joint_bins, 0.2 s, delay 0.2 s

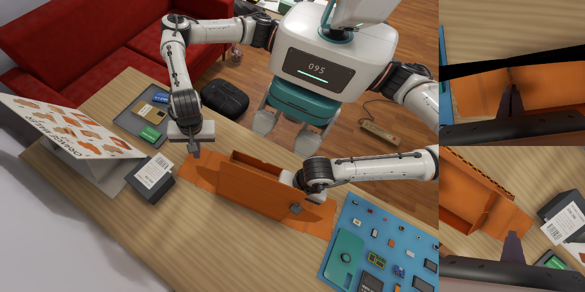R joints 106 39 -98 86 102 -92 14, 515 -213 97, 1 1 -100, 54 -84 0, 0. L joints 113 26 -120 97 110 -70 70, 467 120 15, 0 0 -100, 14 -99 0, 2. Torso joints 204. Base. Camera 741 20 735, -40 -25 -88, -53 85 0

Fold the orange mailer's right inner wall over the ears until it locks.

122 137 126 126 123 134 140 1 128 128 128 128 128 128 128 0 128 128 128 128
